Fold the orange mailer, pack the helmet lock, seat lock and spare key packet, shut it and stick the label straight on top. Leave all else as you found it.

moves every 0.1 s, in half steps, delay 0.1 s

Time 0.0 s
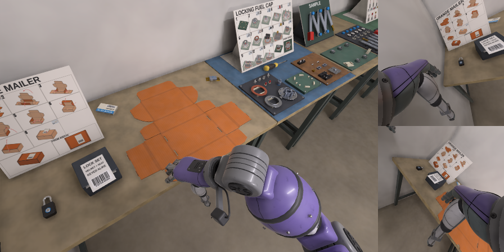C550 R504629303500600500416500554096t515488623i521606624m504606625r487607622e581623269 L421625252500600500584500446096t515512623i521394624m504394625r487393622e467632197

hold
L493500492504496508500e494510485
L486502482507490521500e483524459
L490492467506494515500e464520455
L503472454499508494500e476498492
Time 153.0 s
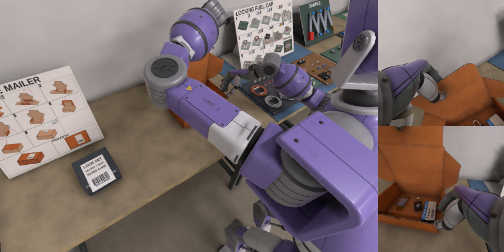C550 R547652429458587473456506589029t515524625i522567624m504569625r488570622e643640394 L505607439491599514555517418011t515469624i521442626m504442625r487445622e491574344

Ri498507502 Lt500496500i500506500m500505500
Ri498507502 Lt500496501m500504500
Ri498508502 Lt499496500
Lt500495498i500505498m500501499r501502499
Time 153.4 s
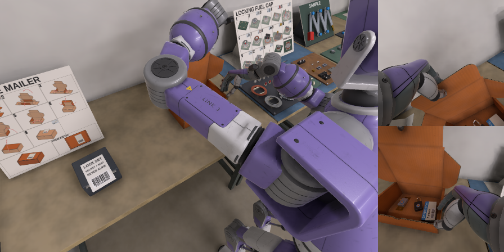C550 R547652429458586473455506589030t515524625i521567625m504569625r488570622e643640394 L505607439491599514555517418001t515465625i521448626m504448626r487448622e491574344

Lt501488495i499509496m501503498r501503499
Ri499509502 Lt502481492i499513495m501506497r501504498
Lt502480492
Ri499510502 Lt502480492
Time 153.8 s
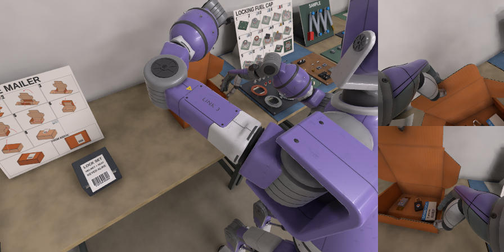C550 R547652429458586473455506589030t515524625i521567625m504569625r488570622e643640394 L505607439491599514555517418000t515463624i521450625m504449625r488449622e491574344

R501520498 L500500503503500502500r500502499
L502502501509500505500i497512495
Ri499511501 L502502497522500514500
L504504495533500523500
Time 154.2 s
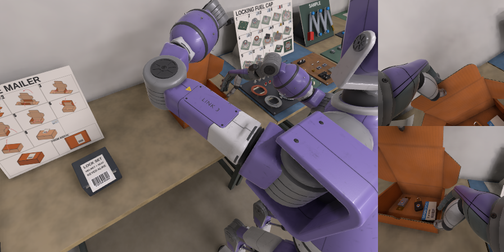C550 R547652429458586473455506589030t515524625i521567625m504569625r488570622e643640394 L505607439489598517554520418000t515463624i522451625m504450625r487449621e490575343

L505504494538500527500
Ri499511502 L505506494539500525500e485526481
L506508492540500526500e488530483
Ri500511502 L507510491542500527500e491536485
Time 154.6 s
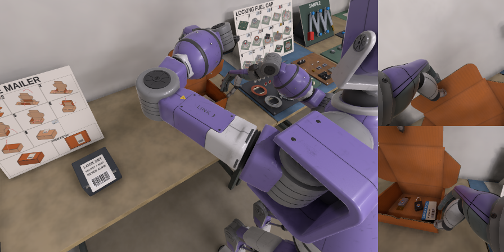C550 R548652429458586473455506589030t515524625i521568625m504569625r488570622e643640394 L505607438473587541548549427000t515464624i521451625m504450625r487449621e486579338

L507512488542500527500e496538492
Ri500512502 L508514486540500526500
Ri499512502 L511518483539500528500
L513524480538500527500t504478492
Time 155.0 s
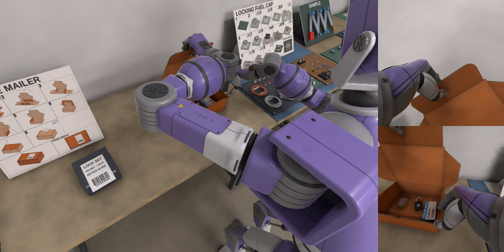C550 R548652429458586473455506589030t515524625i521568625m504569625r488570622e643640394 L507608435458565563536576446000t515465624i521451625m504451625r487449621e485587336

L512530481539500525500
L509536485540498526500e518550506
L509548489538498527500e525550514
Ri499512501 L506562492534500524500e529556515
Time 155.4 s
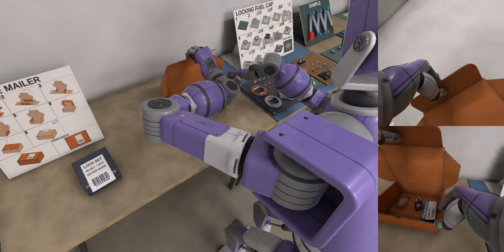C550 R548652429458587473455506589030t515524625i521569625m504569625r488570622e643640394 L510611431449536578521593470000t515463624i521451625m504450625r487449621e487598336

L500568500528500519500e533556513
L495562509519500515500t502485495i499510496m500505498e533546513
L497540508t501495498i500503499m500502499r500501500
Ri498512502 L500518503t500500499i500501500m500501500r500499500
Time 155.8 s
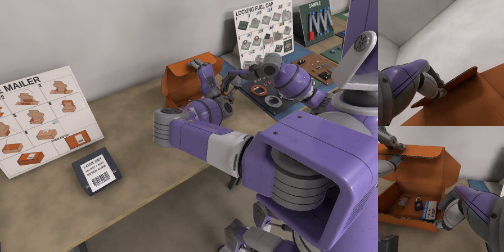C550 R548652429458587473455506589031t515524625i521569625m504569625r488570622e643640394 L511620430445510583506600492000t516463624i521449626m504448625r487449621e493608338

L499506502494498495500t500501500i500501500m500500499r500499500
L499500502492498494500m500501499
L501494498491500495500i500501500m500500499r500499500
Ri499513502 L505492494491500495500t500502500i500498500m501499499r500497500
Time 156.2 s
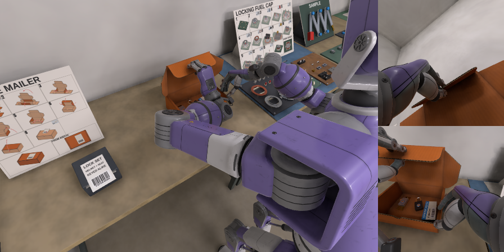C550 R548652429458586473455506589030t515524625i521569625m504569625r488570622e643640394 L511621429445511583507599491003t516465624i521447627m504446626r487447622e492608338

L513488480486498492500t500508500i500488499m501489500r500489500
L523484464483498489500t500502500i499492498m500495500r500496500e483484487
L529482456481498488500t500506500i499488496m500491499r500493500e481482488
L527482458481500488500t499508500i500486497m500492499r500491500e486484489
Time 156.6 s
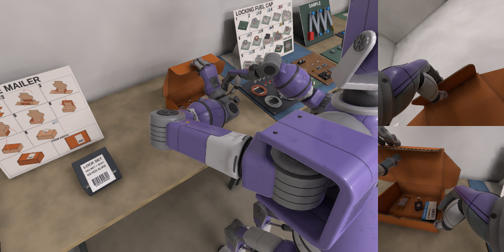C550 R548652429458586473455506589030t515524625i521568625m504569625r488570622e643640394 L515618424446521582512598483016t516469624i521439626m505439626r487439622e489605335

L516490477488500493500t499507500i500493500m500494500r500491499
Ri499514501 Lt500503501i500499502r501494499
Li500504502r501499500
Lt500499500
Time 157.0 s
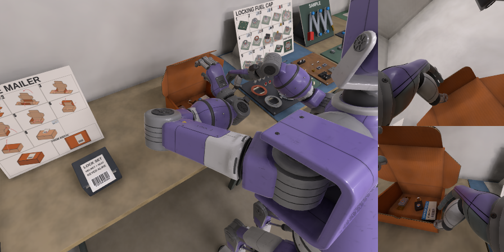C550 R548652429458586473455506589030t515524625i521569625m504569625r488570622e643640394 L519616418448531579517595474030t515476624i521429625m504432625r487430621e487603334

Ri499514502
hold
L499502504
L498502506
hold
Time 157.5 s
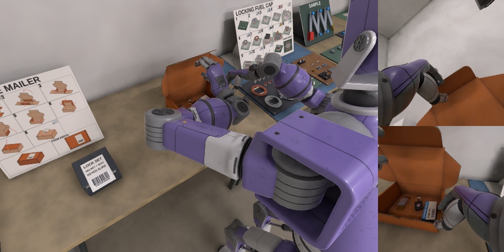C550 R548652429458586473455506589030t515524625i521569625m504569625r488570622e643640394 L519616418447531579517595474028t515475624i521432626m504432625r488431622e487603334

L496502505
hold
hold
R509494507t500501500m500499501r500499499 L492474468480504490500t500502500i500497500m500497500r500498500
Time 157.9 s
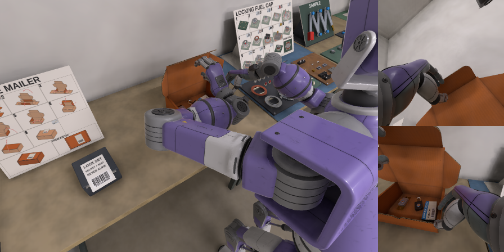C550 R548652429458586473455506589030t515524625i521569625m504569625r488570622e643640394 L518616418447531579517595474028t515475624i521432626m504432625r488431622e487603334

R520468513498498496500t500499499i499516501m500502500r500502499 L482446438460508479500
R523438516511488499500i500507500 L470428444451512475500t500505500i500495500m500495500r500495500e439410422
R523426513524478498500t500498500i501493499 L462430478451516475500t500502500i500498500m500498500r500498500e454404426
R519422518527472498500t500496500m500503500r500503500 L449434514452520473500t500505500i500495500m500495500r500495500e464404426
